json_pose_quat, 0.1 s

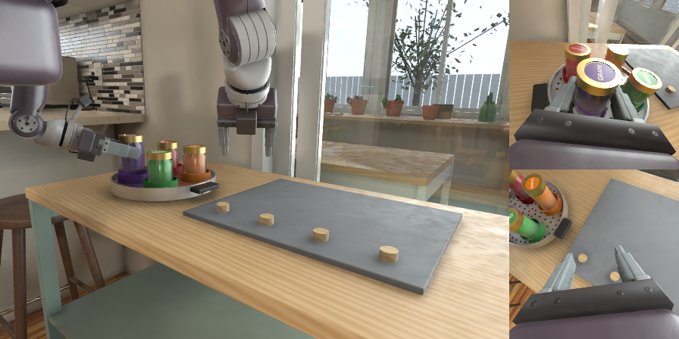R 454 -203 147, 54 34 -77, 53 -85 -1, 70. L 480 157 98, 83 -46 -32, -49 -87 1, 59. Base. Camera -83 -546 245, 83 51 -22, 52 -85 2
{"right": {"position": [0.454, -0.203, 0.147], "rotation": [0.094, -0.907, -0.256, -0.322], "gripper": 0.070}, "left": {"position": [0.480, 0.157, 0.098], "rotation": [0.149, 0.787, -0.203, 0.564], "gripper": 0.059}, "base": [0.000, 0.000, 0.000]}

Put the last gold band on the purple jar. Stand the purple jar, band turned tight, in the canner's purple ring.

{"right": {"position": [0.455, -0.203, 0.146], "rotation": [0.095, -0.906, -0.256, -0.322]}, "left": {"position": [0.481, 0.157, 0.081], "gripper": 0.049}}
